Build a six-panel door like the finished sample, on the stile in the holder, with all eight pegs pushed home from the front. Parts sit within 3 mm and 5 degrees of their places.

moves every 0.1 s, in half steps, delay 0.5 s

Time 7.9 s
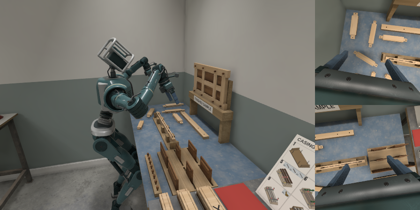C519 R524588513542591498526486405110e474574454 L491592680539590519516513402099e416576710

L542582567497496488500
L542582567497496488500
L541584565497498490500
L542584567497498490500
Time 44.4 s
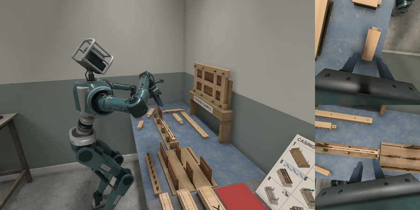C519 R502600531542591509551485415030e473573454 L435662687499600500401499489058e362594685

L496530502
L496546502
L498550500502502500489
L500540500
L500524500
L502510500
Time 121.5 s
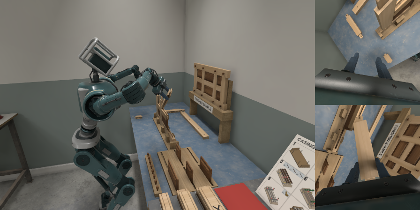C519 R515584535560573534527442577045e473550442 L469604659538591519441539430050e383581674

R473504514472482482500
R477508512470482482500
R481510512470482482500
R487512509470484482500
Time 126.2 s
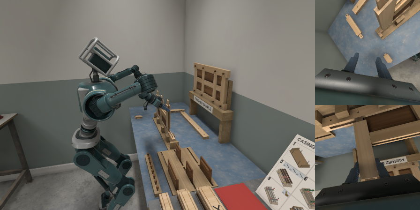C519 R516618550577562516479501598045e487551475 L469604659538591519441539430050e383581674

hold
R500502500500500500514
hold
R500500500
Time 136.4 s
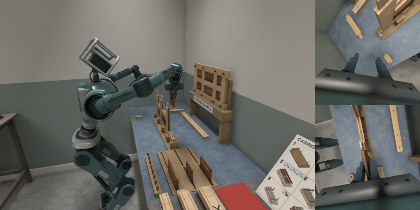C519 R522590535493595531598500521015e482550458 L469604659538591519441539430050e383581674

R500514500
R500514500
R500516500
R500516500
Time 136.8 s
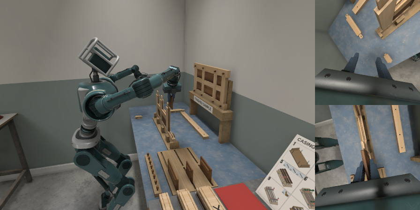C519 R518596536493595531598500521015e481550456 L469604659538591519441539430050e383581674

hold
hold
R500500500
hold
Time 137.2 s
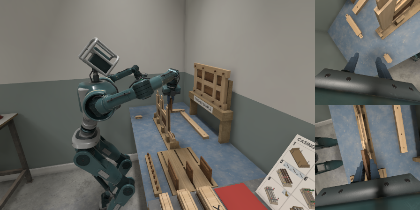C519 R518599536493595531598500521015e482552456 L469604659538591519441539430050e383581674

R500502500
R500514500
R500530500
R500556500500502500500
R502578500e508526495
R500588500e510530497
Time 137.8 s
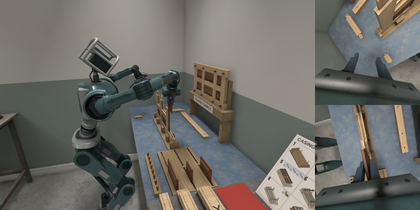C519 R518600536493595531598500521015e482552456 L469604659538591519441539430050e383581674

R500588500e510532497
R500588500e510532499
R500590500e512536505
R500588502e513538507
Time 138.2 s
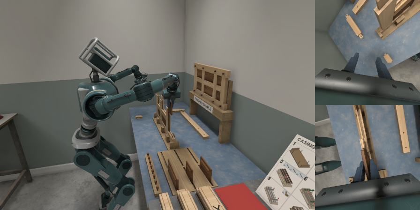C519 R518609537493595531598500521015e483556455 L469604659538591519441539430050e383581674

R500582502e511534507
R500558500
R500530500
R500514502
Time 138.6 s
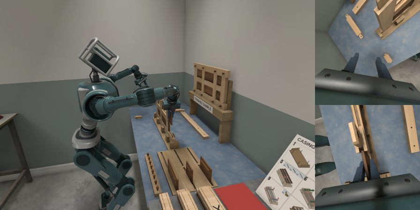C519 R518630537493595531598500521015e486563455 L469604659538591519441539430050e383581674

R500514502
R502514502
R502512502
hold
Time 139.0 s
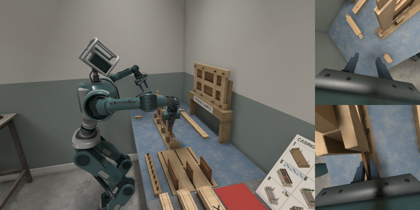C519 R518643537493595531598500521015e487569456 L469604659538591519441539430050e383581674

hold
hold
R502502500502500500515
hold
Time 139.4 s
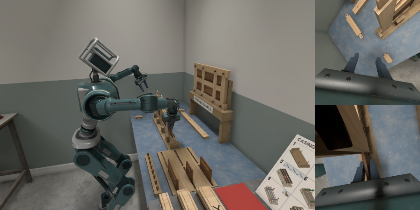C519 R518645537493595531598501521015e488570457 L469604659538591519441539430050e383581674

R500500500
hold
hold
hold
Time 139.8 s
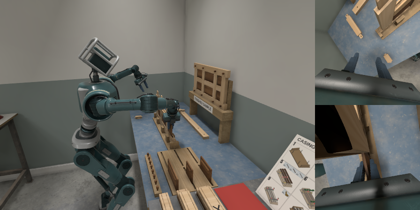C519 R518646537493595530598500521021e488570457 L469604659538591519441539430050e383581674

R502474494 L496514498494492502508
R503446486498502500500 L492532495490484505500
R504422478498502498500e482460477 L485552493485474507500
R501412468498504498500e478456474 L481566491483470509500
R494414452494512495500e467454459 L477574492483468509500
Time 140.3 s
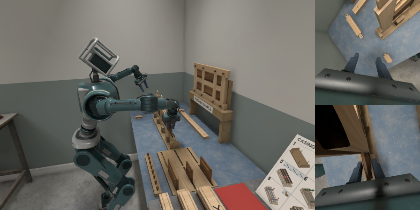C519 R518646537493595531598500521030e488571457 L469604659538591519441539430050e383581674

R487428437489520489500e458458449 L479574490483466509500
R482444429487526485500 L479572490483466511500
R478454428487530485500 L479570490485466511500
R476460430487530485500 L479570492485466511500
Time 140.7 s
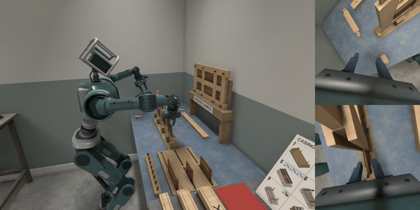C519 R519631533495595530598499519030e484564452 L467614658530594516452529417058e382581674

R478460430489530483500 L479570492487466513500
R478458430488530481500 L479572492487466513500
R478458430490530481500e448494454 L479572490489466513500
R478458428490528481500e446500454 L479574490489464515500
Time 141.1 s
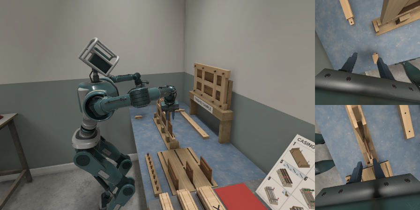C519 R516619520507597523600492505030e475556441 L463627656521597511469517406058e380582674

R478458428492528481500e448510458 L481576491491466515500
R481464435493526483500 L485572493493474511500
R484470447495522486500 L492560497496484506500
R489478465495516490500 L498540498
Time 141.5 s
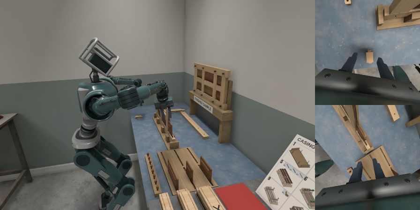C519 R511610506524596512596478484030e464555430 L458642654510599505493506400058e381584674

R494486478497510492500 L500522500
L500510500
L500504500
hold
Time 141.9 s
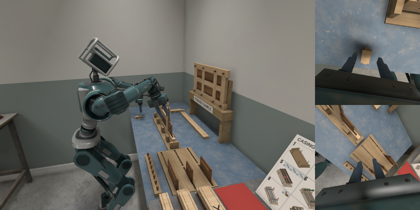C519 R507602492538593502588465468030e454558422 L454658652501600500514500401058e384588674

hold
hold
L498514502
L496530506500500498500
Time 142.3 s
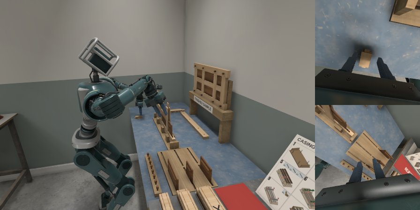C519 R506599488542591498584460463030e452559420 L454662652500600500516500401058e385588674

L496544504
L498548502500500500489
L500540500
L500524500
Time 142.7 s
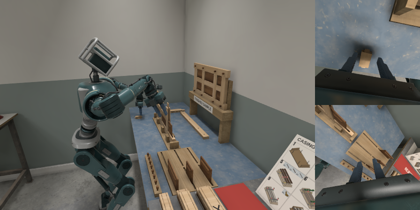C519 R506599488542591498584460463030e452559420 L454663652500600500516500401058e385589674

L500510500
hold
R500500500
L500504500500500500460
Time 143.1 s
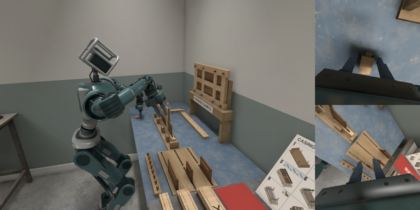C519 R506599488542591498584460463030e452559420 L454672653500600500516500401048e386591674

L500504500500500500460
L500504500500500500460
L500504500500500500462
hold
hold
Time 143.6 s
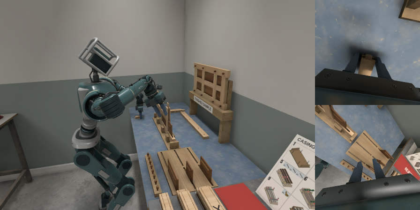C519 R506599487542591498584460463030e452559420 L454673653500600500516500401047e387591674

L500500500
L500488500
R500500500 L500470500
L500450500
L500440500
L500452500
L500472500
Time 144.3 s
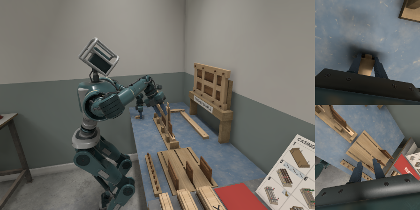C519 R506599488542591498584460463030e452559420 L454673653500600500515500401035e386591674

L500488500
hold
hold
hold
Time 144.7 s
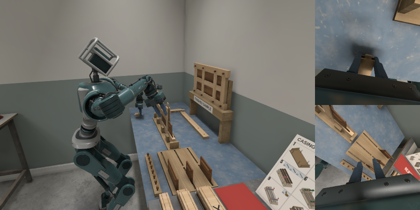C519 R506599487542591498584460463030e452559420 L454663653501600501516500401035e384588674

L502490496496498496500
L507478489494496495500
L514458479491494491500
L521444468487492489500
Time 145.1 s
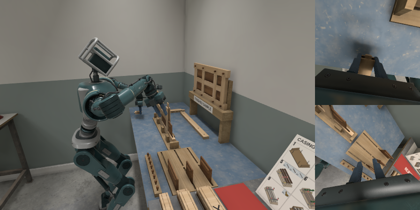C519 R506599488542591498584460463030e452559420 L454661653500600500516500401035e384588674

L531426457485490487500
L538418447481488486500
L545420434479488484500
L550428428477488484500
L554434423477488484500
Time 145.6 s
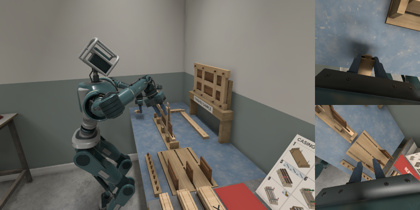C519 R506599488542591498584460463030e452559420 L456654650506600495519494402035e382585674

R500498504500502500514 L556438419475486484500e546506500
R502492522506504504500 L557440417475486484500
R504482544515506509500 L557444417475488484500
R506472572521510514500 L557446417473488484500
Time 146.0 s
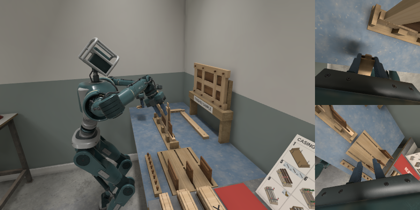C519 R506599487542591498584460463030e452559420 L464638638517597483526479406035e386586674

R506462594525512516500e538444553 L559446417473488486500
R506458604526512518500e539442561 L559448417473488486500
R506456604528514520500e537452563 L559448417473488486500
R506458602528514520500e537462563 L559446415471488486500
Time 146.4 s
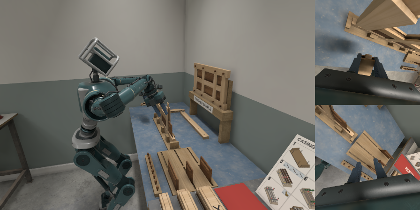C519 R506598490540591500584463460044e455556423 L476625621530590468531459414035e396588674

R506456602526514522500 L559446415471488486500
R506456604526514522500 L557444417469490486500
R506456604524514522500 L558444419469490486500
R506456604524514524500e532480572 L556442419467490487500
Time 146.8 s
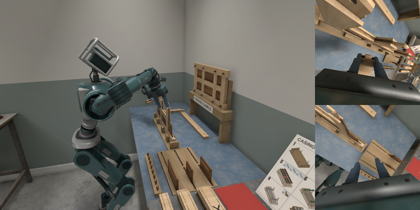C519 R507591510529595513583481448044e463545435 L489614603542579455533441427035e410591671

R508456602522514524500e528484574 L554440423467490487500
R506458602522514524500e526490576 L545446436471492488500
R504464598520512524500e526496574 L534456451475494490500
R500486576516508519500 L522470470479496492500
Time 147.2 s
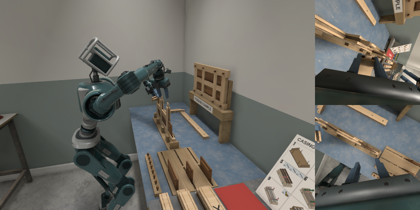C519 R508581531516595528578505438044e471539449 L501602585553563443532423444035e424594666

R494512551509506511500 L513484485486498495500
R494520525504504506500 L505494494
R495514508
R498508500502500500500
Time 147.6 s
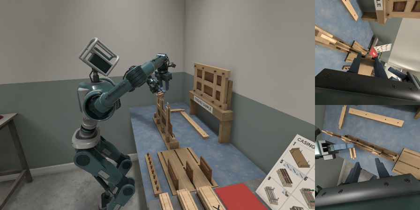C519 R510572553503591541568528433044e477537466 L511590570561545435528411464035e435597659

R498506500
R500502500
hold
hold
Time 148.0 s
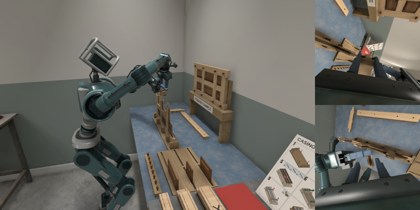C519 R509574563497589546563537432044e479538470 L514587567563537432526407473035e436598658

R504518502
R504536504
R500542506
R495536508e504506500
